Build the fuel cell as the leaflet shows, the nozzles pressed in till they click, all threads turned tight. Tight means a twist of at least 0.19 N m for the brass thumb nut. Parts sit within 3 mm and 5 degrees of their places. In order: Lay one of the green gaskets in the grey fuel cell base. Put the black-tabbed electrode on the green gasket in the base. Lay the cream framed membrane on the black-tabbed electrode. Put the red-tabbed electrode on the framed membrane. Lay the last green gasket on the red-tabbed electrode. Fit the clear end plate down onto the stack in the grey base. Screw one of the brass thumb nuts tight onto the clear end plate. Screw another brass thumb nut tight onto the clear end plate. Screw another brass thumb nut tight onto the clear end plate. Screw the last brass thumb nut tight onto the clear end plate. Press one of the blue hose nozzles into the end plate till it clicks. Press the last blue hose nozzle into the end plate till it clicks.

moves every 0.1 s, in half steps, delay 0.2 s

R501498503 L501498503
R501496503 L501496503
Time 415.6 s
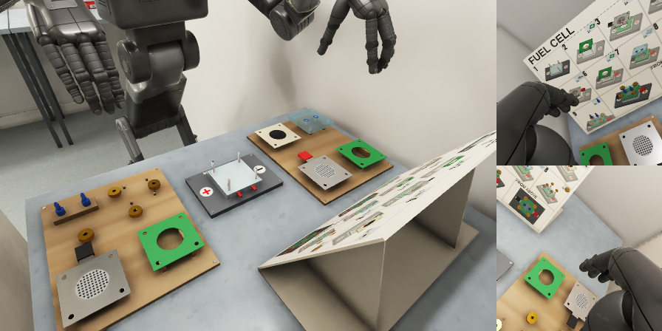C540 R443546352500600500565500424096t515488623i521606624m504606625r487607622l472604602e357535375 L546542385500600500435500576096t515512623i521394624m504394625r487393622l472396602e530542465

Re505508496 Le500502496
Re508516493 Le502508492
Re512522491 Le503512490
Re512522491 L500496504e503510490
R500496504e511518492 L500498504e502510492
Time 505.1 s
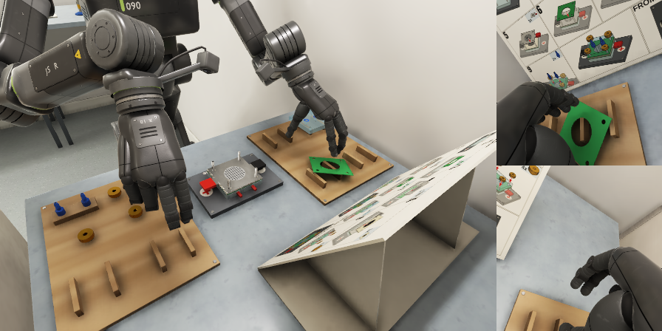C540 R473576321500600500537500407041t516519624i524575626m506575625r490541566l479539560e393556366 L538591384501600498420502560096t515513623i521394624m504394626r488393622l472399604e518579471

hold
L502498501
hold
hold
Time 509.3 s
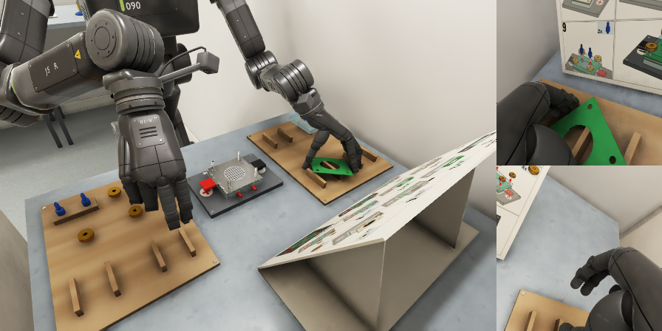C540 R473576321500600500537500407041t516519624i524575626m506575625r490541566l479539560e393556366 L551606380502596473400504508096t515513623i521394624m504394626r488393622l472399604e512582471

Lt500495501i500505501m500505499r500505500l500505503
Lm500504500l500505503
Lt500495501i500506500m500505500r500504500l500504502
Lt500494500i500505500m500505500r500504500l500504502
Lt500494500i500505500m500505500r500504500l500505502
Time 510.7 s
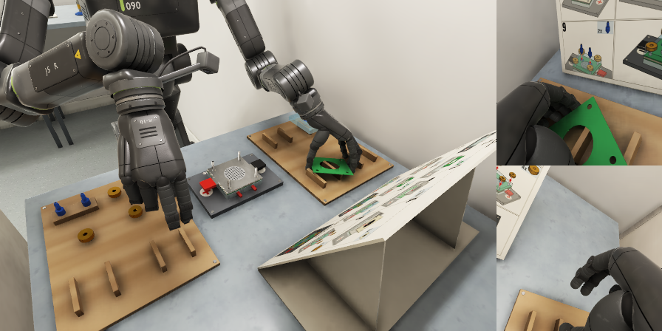C540 R473576321500600500537500407041t516519624i524575626m506575625r490541566l479539560e393556366 L551606380502596473400504508087t515504624i521402625m504402625r488402621l473409608e512582471

L499494502r500502500
L499492504
L499488504
L498482506
L499468504506504499500
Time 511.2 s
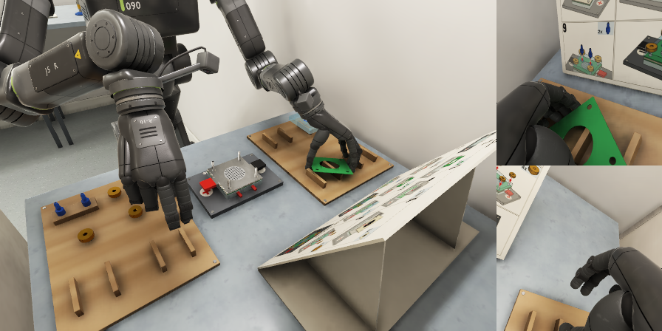C540 R473576321500600500537500407041t516519624i524575626m506575625r490541566l479539560e393556366 L551605380502596473400504508088t515505624i521403625m504402625r488402622l473409608e512582471

L499454504513506499500
L498444496524510497500
L492442490529516496500
L476450486528522495500
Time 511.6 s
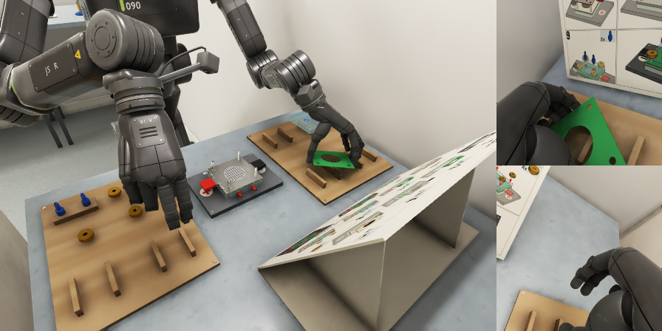C540 R473576321500600500537500407041t516519624i524575626m506575625r490541566l479539560e393556366 L551600381502597477401504510088t515505624i521403625m504402625r488402622l473408608e514581469

L454462486522526496500
L424478485514532497500
L405490484506536499500e486508495
L396498483500540500500e482514502
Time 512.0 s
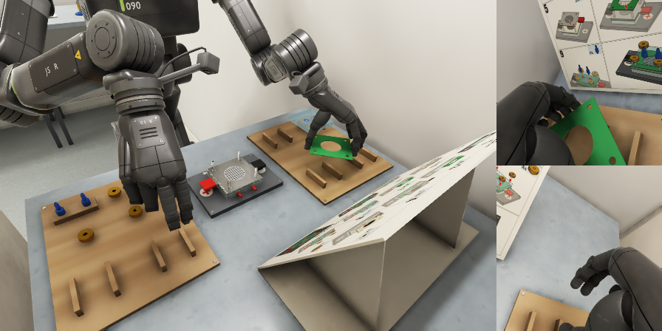C540 R473577321500600500537500407041t516519624i524575626m506575625r490541566l479539560e393556366 L547590379503600495403504525088t515505624i521402625m504402625r488402622l473408608e516575461

L394500482500540500500e478514500
L394500482500538500500e476512496
L394500482499538502500
L394500482499538502500
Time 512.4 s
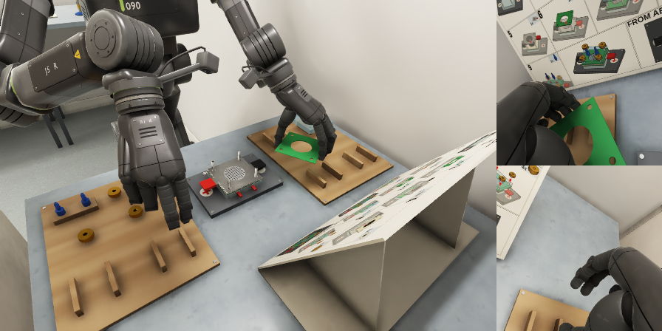C540 R473576321500600500537500407041t516519624i524575626m506575625r490541566l479539560e393556366 L527590376503600496413504549088t515505624i521403625m504402625r488402622l473408608e513577461

L396500483500540500500
L397498484500538500500
L404502486499536502500
L430516489499526502500
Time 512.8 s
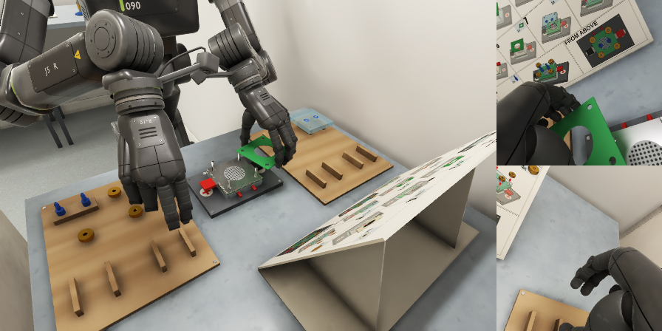C540 R473576321500600500537500407041t516519624i524575626m506575625r490541566l479539560e393556366 L503590371502600496432505573088t515505624i521403625m504402625r488402622l473408608e506579458

L458528494500516500500
L483522500
L494508501499502502500
L501498503
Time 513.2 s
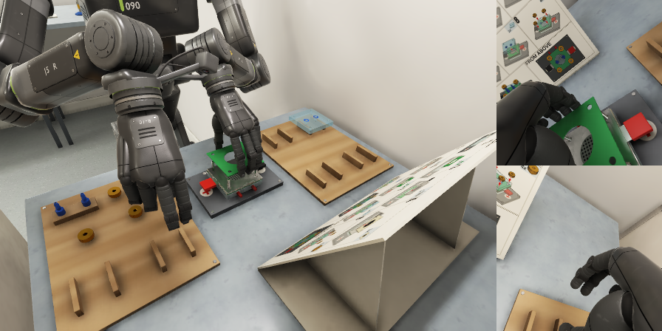C540 R473576321500600500537500407041t516519624i524575626m506575625r490541566l479539560e393556366 L491593369501600496444504583088t515505624i521403625m504402625r488402622l473407608e503580458

hold
hold
hold
hold
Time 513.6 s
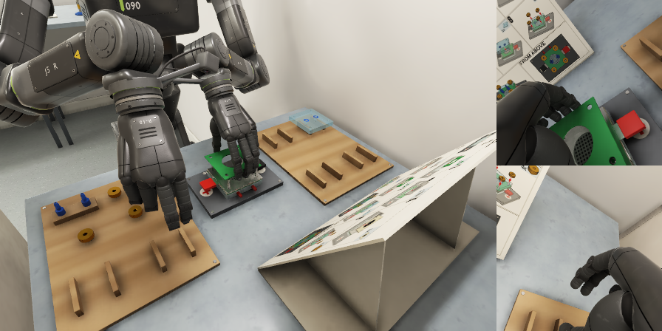C540 R473576321500600500537500407041t516519624i524575626m506575625r490541566l479539560e393556366 L490594369501600495445504583088t515505624i521403625m504402625r488402622l473407608e503581458

L502498504
hold
L502498504
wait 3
L503506499502502497500
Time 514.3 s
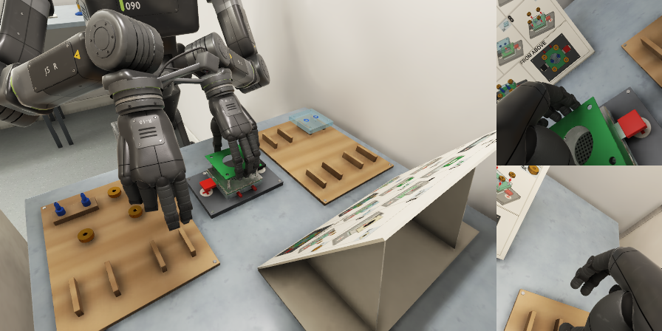C540 R473577321500600500537500407041t516519624i524575626m506575625r490541566l479539560e393556366 L490594369501600495445504583088t515505624i521403625m504402625r488402622l473407608e503581459

L507516497503504495500
L507522497
L503524499501500498500
L501528503
L501530503e502504511
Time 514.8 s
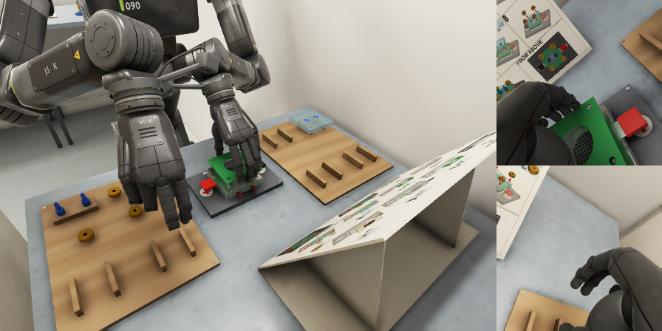C540 R473577321500600500537500407041t516519624i524575626m506575625r490541566l479539560e393556366 L491597368503600497446504584088t515505624i521403625m504402625r488402622l473407608e503581459

L501522503e506502509
Lt500486502i499508502m500501501r501502500l499503501e504502505
hold
Lt501487502i500507501m500501500r500502500l498504502
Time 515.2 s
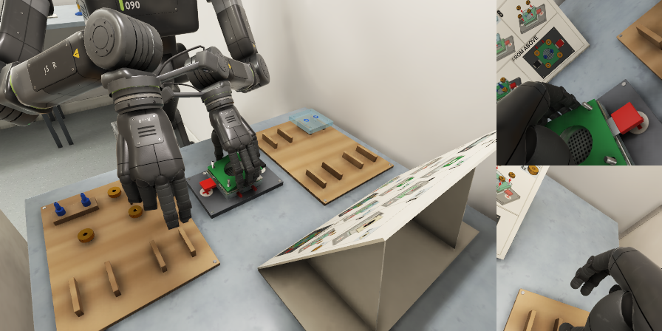C540 R472576321500600500537500407041t516519624i524575626m506575625r490541566l479539560e393556366 L491601368504600496446505584087t515505624i521403625m504404625r488403622l474404606e503581460

hold
Lt500493501i500503500m500501500l499502501
Lt500499500i500500501m500499500r500499500l501500500
Lt500501500i500499500m500498500r500498500l501500500
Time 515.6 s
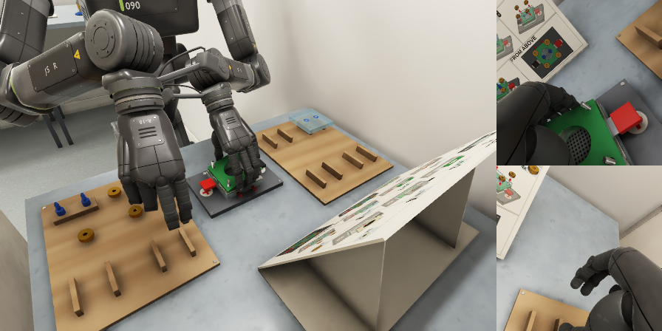C540 R473576321500600500537500407041t516519624i524575626m506575625r490541566l479539560e393556366 L491601368504600497447505584087t515506624i520403625m504405625r488405622l473404607e503581460

Lt500501500i500498500m500497500r500497500l500499500
Lt500501500i500498500m500498500r500497500l500499500
L501502506t500501500i500497500m500497500r500497500l499499499
Lt500504499i500495499m500492500r500493500l499494497
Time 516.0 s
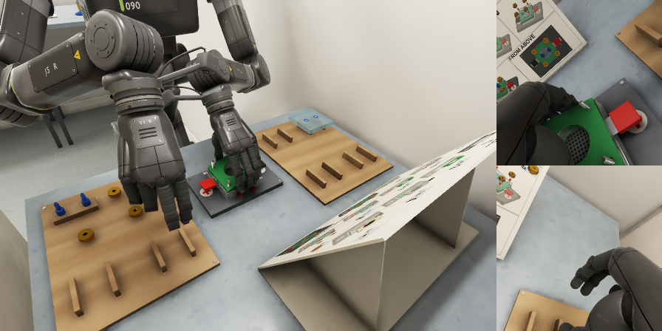C540 R473577321500600500537500407041t516519624i524575626m506575625r490541566l479539560e393556366 L491602368503600497446504584092t515509623i520401625m504403625r488403622l474402605e503582460

Li500495499r500493500l498494497
Lt501502499i501496499m500495500r500494500l498495497
Lt501500500i501499500l499499499
hold
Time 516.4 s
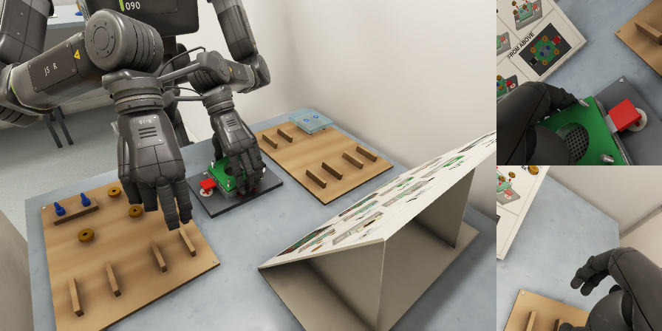C540 R473576321500600500537500407041t516519624i524575626m506575625r490541566l479539560e393556366 L491603368503600497446504584096t514512623i520395624m504396626r488396622l473396602e503582461

hold
hold
hold
hold
hold
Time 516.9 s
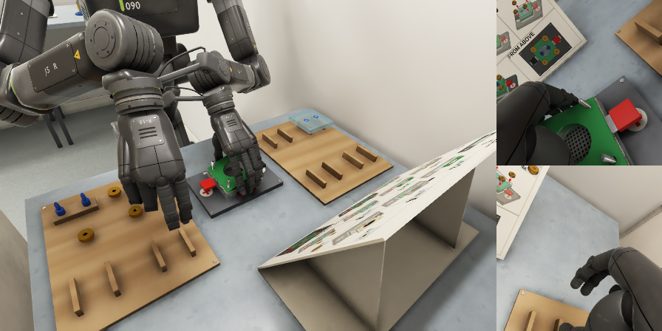C540 R473577321500600500537500407041t516519624i524575626m506575625r490541566l479539560e393556366 L491603368503600497446504584096t515512623i521394624m504394626r488393622l473398604e503582461

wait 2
L501486503
L502466504
L506452509
L512450515
L517458521e524488500
L520466523e538484504
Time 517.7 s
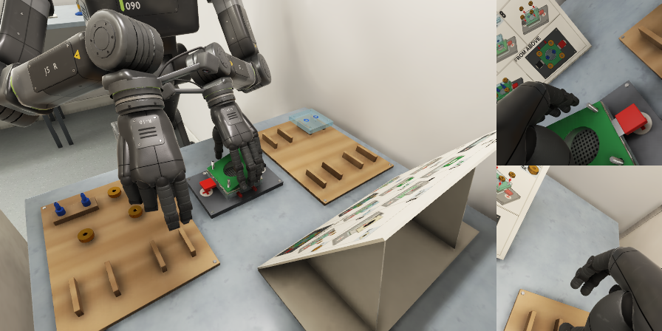C540 R473576321500600500537500407041t516519624i524575626m506575625r490541566l479539560e393556366 L492598369503600497446504584096t515512623i521394624m504394626r488393622l473398604e504581459

L528476533e556478516
L539482546502500501500e567476533
L545488552e559484545
L540494548e540496544
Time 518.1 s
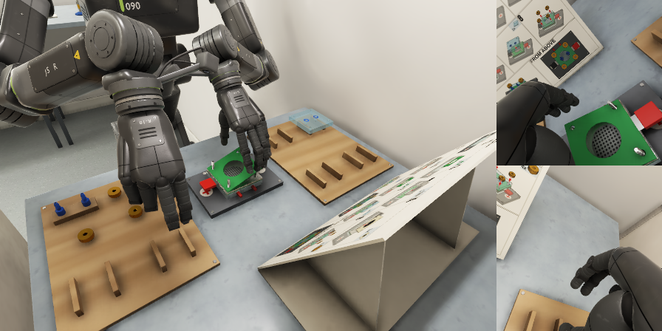C540 R473577321500600500537500407041t516519624i524575626m506575625r490541566l479539560e393556366 L496591373503600497446504584096t515512623i521394624m504394626r488393622l473398604e511578461

L528498533
L512500518
hold
hold
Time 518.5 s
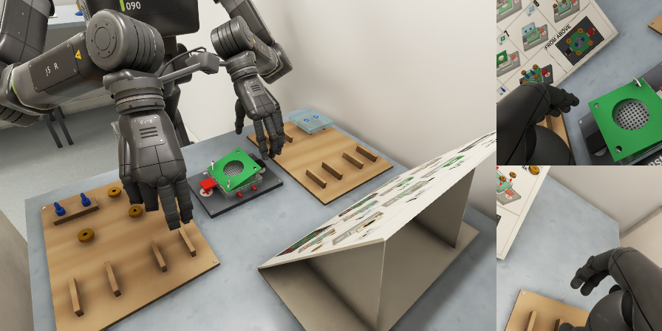C540 R473577321500600500537500407041t516519624i524575626m506575625r490541566l479539560e393556366 L504590382503600498446503584096t515512623i521394624m504394626r488393622l473398603e520576469

hold
hold
hold
Ll499498499
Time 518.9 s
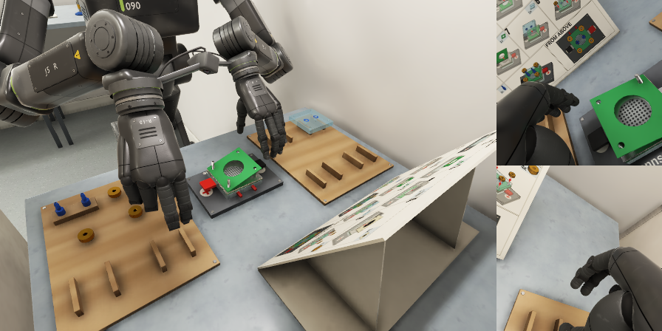C540 R473576321500600500537500407041t516519624i524575626m506575625r490541566l479539560e393556366 L504590383502600498446503584096t515512623i521394624m504394626r488393622l473398603e520576469

L502498504
L509498511
L515498520
L519498525
L519498522
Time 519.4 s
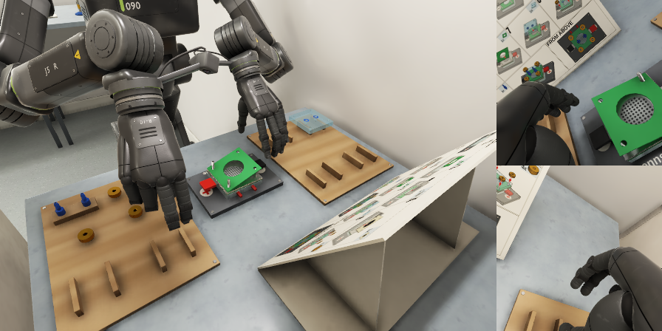C540 R473576321500600500537500407041t516519624i524575626m506575625r490541566l479539560e393556366 L505590384502600498446503584096t515512623i521394624m504394626r488393622l472396602e521576470

L512498515
hold
hold
hold
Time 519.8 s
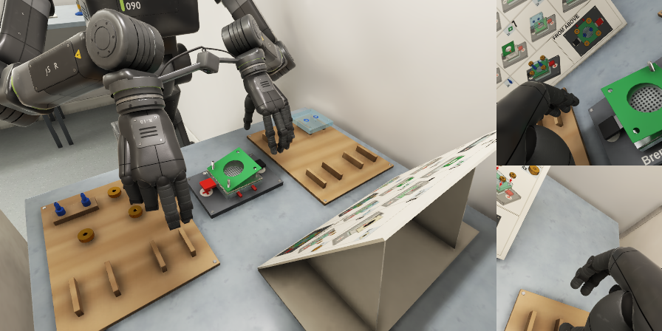C540 R473576321500600500537500407041t516519624i524575626m506575625r490541566l479539560e393556366 L508590387502600498446503584096t515512623i521394624m504394626r488393622l472396602e523576474

hold
hold
L497498501
hold
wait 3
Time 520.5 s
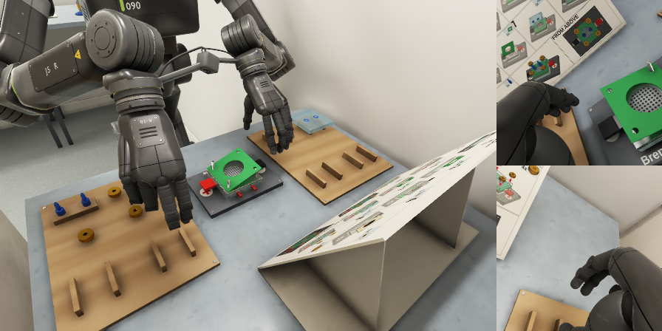C540 R473576321500600500537500407041t516519624i524575626m506575625r490541566l479539560e393556366 L508590387502600498446503584096t515512623i521394624m504394626r488393622l472396602e523576474

hold
Le481514499
Le458532498
Le437542496
Le431542495
Le437532494
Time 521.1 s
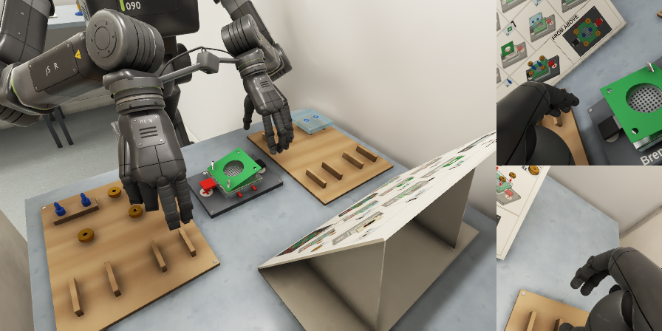C540 R473576321500600500537500407041t516519624i524575626m506575625r490541566l479539560e393556366 L508590387502600498446503584096t515512623i521394624m504394626r488393622l472396602e519579474

L501500503
hold
hold
hold
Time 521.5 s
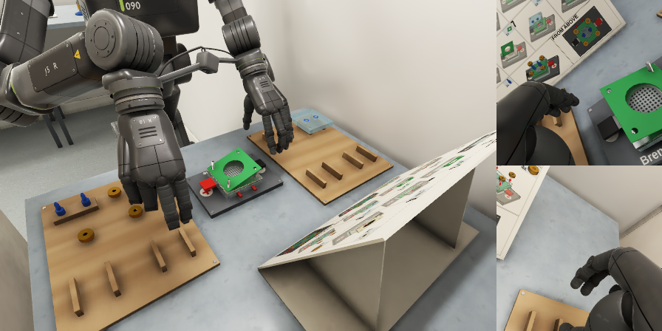C540 R473576321500600500537500407041t516519624i524575626m506575625r490541566l479539560e393556366 L508590387502600498446503584096t515512623i521394624m504394626r488393622l472396602e508586473

hold
hold
hold
L512498518
L528498533
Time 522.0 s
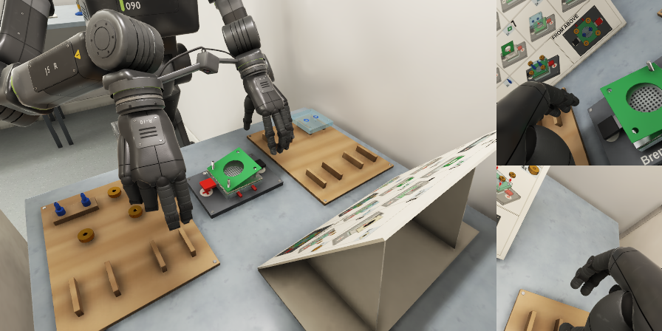C540 R473576321500600500537500407041t516519624i524575626m506575625r490541566l479539560e393556366 L508590387502600498446503584096t515512623i521394624m504394626r488393622l472396602e508585473

L543500551502498501500
L550500558
L544500553
L534498540
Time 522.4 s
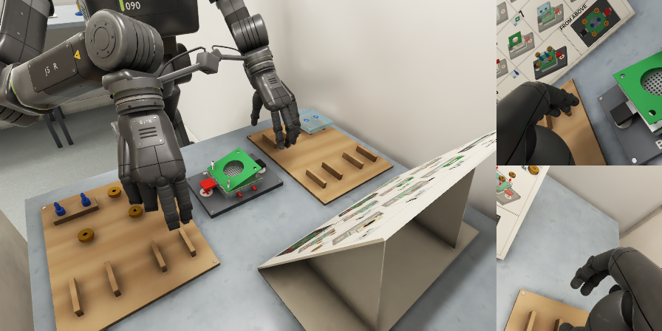C540 R473576321500600500537500407041t516519624i524575626m506575625r490541566l479539560e393556366 L514590394502600498445502584096t515512623i521394624m504394626r488393622l472396602e511586479

L519498522
hold
hold
hold
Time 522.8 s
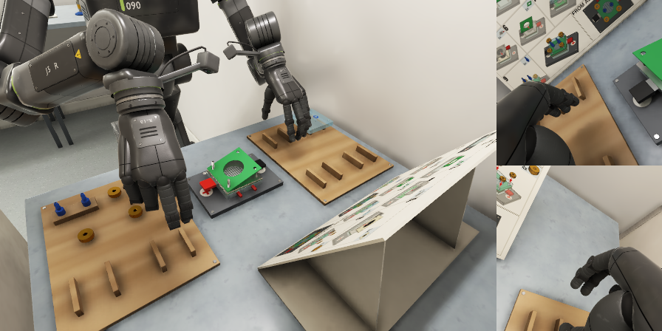C540 R473576321500600500537500407041t516519624i524575626m506575625r490541566l479539560e393556366 L520590401502600498445502584096t515512623i521394624m504394626r488393622l472396602e514586487

hold
L508498510
L514498519
L518498524
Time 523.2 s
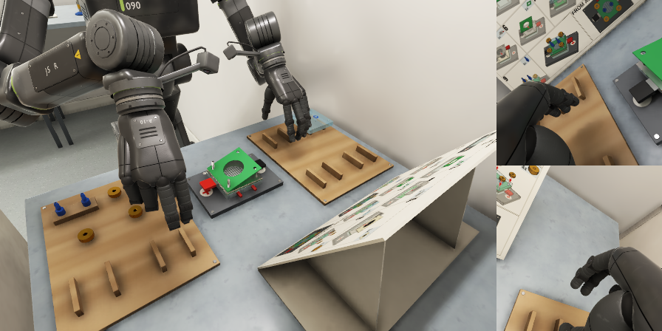C540 R473576321500600500537500407041t516519624i524575626m506575625r490541566l479539560e393556366 L520590401502600499445502584096t515512623i521394624m504394626r488393622l472396602e514586487

L517498521
L512498515502500501500
hold
L499498502
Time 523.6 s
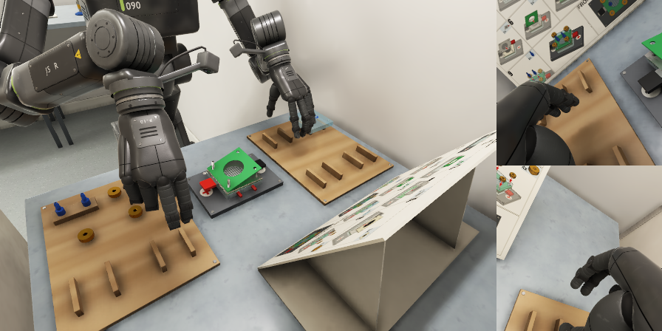C540 R473576321500600500537500407041t516519624i524575626m506575625r490541566l479539560e393556366 L524591405502600499445502584096t515512623i521394624m504394626r488393622l472396602e516586491

hold
hold
hold
Le486508495
Le460520488
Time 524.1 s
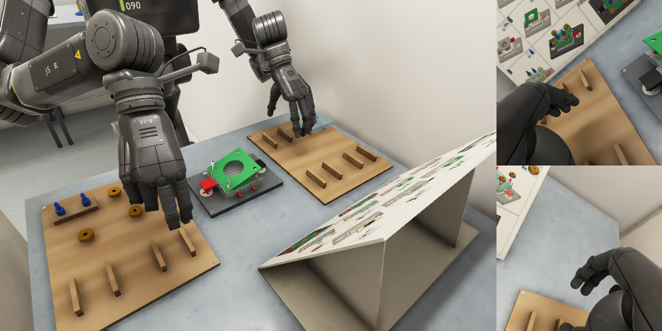C540 R473576321500600500537500407041t516519624i524575626m506575625r490541566l479539560e393556366 L524591405501600499445501584096t515512623i521394624m504394626r488393622l472396602e516585491

Le440530479
Le431530473
Le428526471
Le427522468
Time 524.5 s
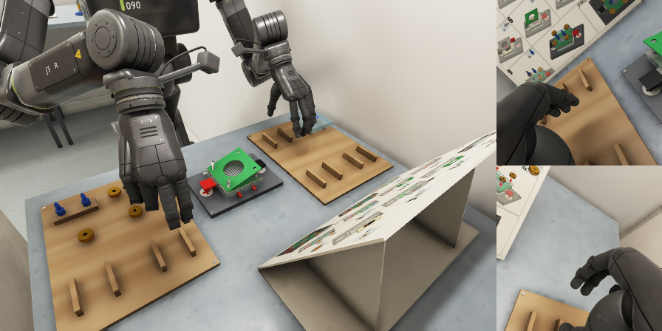C540 R473576321500600500537500407041t516519624i524575626m506575625r490541566l479539560e393556366 L524591405501600499445501584096t515512623i521394624m504394626r488393622l472396602e509589489

Le440514474
hold
hold
hold
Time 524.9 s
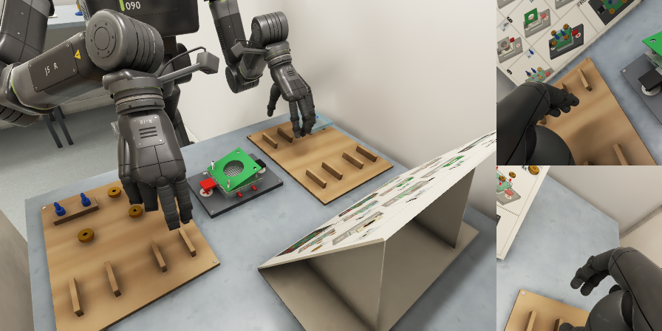C540 R473576321500600500537500407041t516519624i524575626m506575625r490541566l479539560e393556366 L524591405501600499445501584096t515512623i521394624m504394626r488393622l472396602e496593483

hold
hold
hold
L517500521e528498526
L537500542e544496549
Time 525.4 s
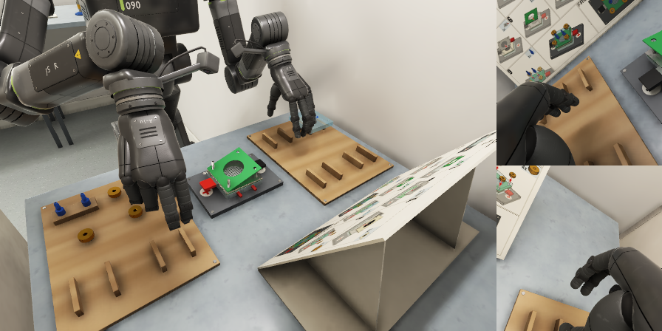C540 R473576321500600500537500407041t516519624i524575626m506575625r490541566l479539560e393556366 L524591405501600499445501584096t515512623i521394624m504394626r488393622l472396602e495593483

L557502565e543496565
L567504579499500502500
L573510585501498503500
L572512582
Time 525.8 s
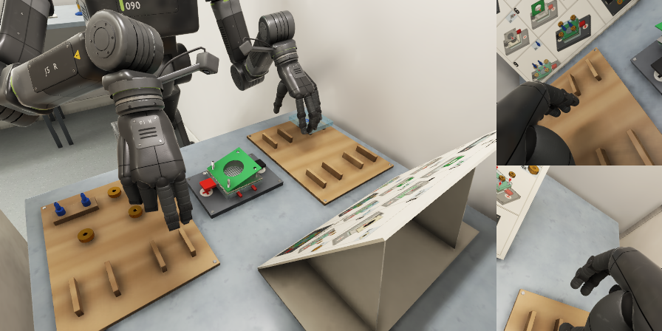C540 R473577321500600500537500407041t516519624i524575626m506575625r490541566l479539560e393556366 L530591412502600499445501584096t515512623i521394624m504394626r488393622l472396602e501592491

L558512568
L543510551
L523506527
hold
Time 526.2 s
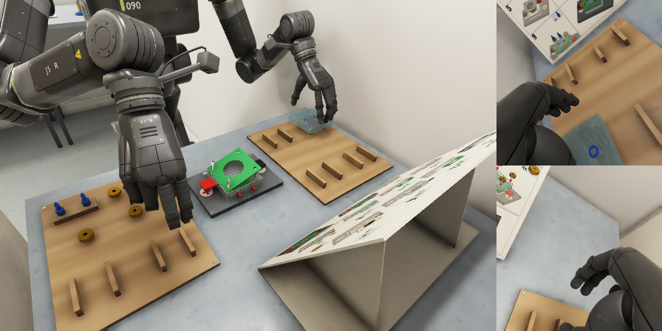C540 R473576321500600500537500407041t516519624i524575626m506575625r490541566l479539560e393556366 L544594427500600499445501583096t515512623i521394624m504394626r488393622l472396602e505591505

L499498502
hold
hold
hold
hold
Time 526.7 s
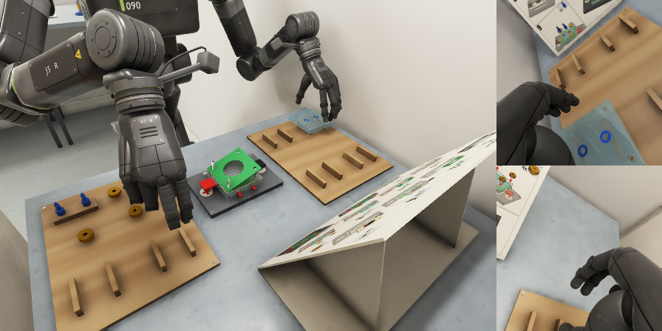C540 R473576321500600500537500407041t516519624i524575626m506575625r490541566l479539560e393556366 L547594431500600500444500583096t515512623i521394624m504394626r488393622l472396602e505591508

L497498501
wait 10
L499514502502500501500
L502532501502502501500
L502538501
L499532502
L499518502
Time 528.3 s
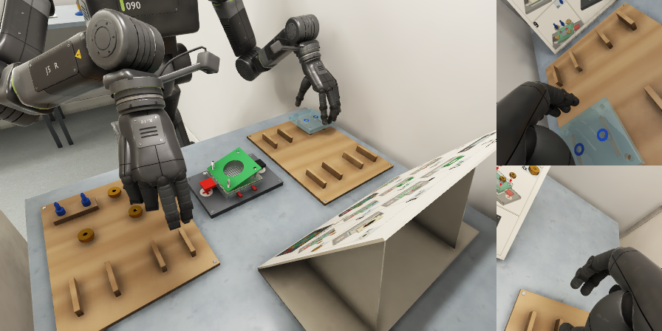C540 R473576321500600500537500407041t516519624i524575626m506575625r490541566l479539560e393556366 L547598431500600500445499583096t515512623i521394624m504394626r488393622l472396602e504591509

hold
hold
hold
Lt500492502i500502501m500502500r500502500l500502501
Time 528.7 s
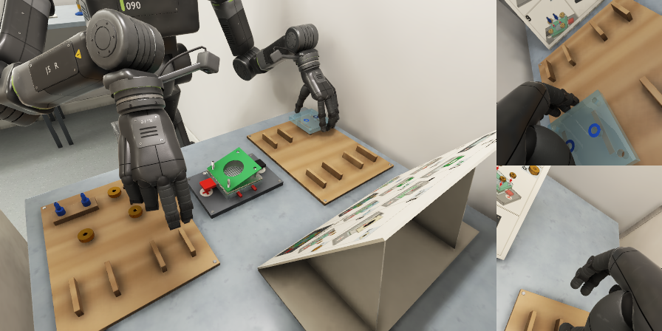C540 R473576321500600500537500407041t516519624i524575626m506575625r490541566l479539560e393556366 L548602431500600500445499584096t515512623i521394624m504394626r488393622l472396602e502592511

Lt500489502i500505502m500505500r500505500l500504502
Ll500504502
Lt499495500i500505501m500504500r500504500l500505502
Lt499501500i500499500m500504500r500504500l500505502
Lm500504499r500505500l500505502
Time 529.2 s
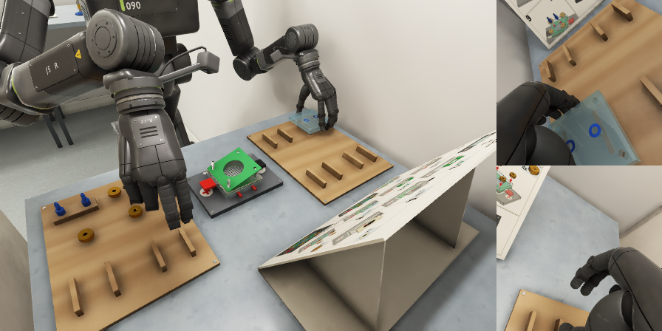C540 R473576321500600500537500407041t516519624i524575626m506575625r490541566l479539560e393556366 L548602431500600500445500584091t515504624i521398625m504399626r488398622l473403606e502592511

Lm500505500r500505500l499506501
Lt500494501i500499500m500500501r500502500l499493497
Lt500485502i499504501m500501500
Lt500476502i499509502m500504500r500502500
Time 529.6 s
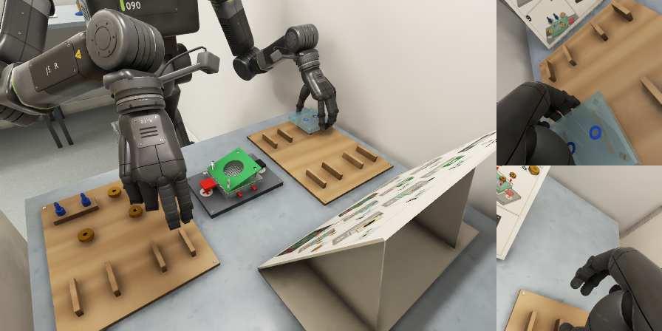C540 R473576321500600500537500407041t516519624i524575626m506575625r490541566l479539560e393556366 L548602431500600500445500584092t515507624i521398625m504402625r488403622l473413610e502592511

Lt500476501i499510502m500507500r500504501l499495498
L497494501i500510502m500509500r500505501l499497499
L497490501t499478501
L499472502
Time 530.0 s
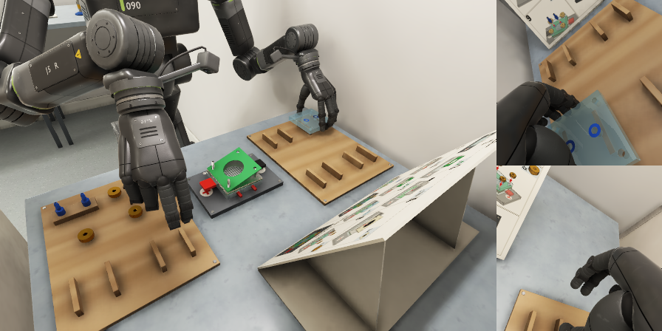C540 R473576321500600500537500407041t516519624i524575626m506575625r490541566l479539560e393556366 L548602431500600500445499584088t516503625i521399626m504401625r487401621l473405607e502592511

L498452499
L491428492
L480420479
L459440458e519496436
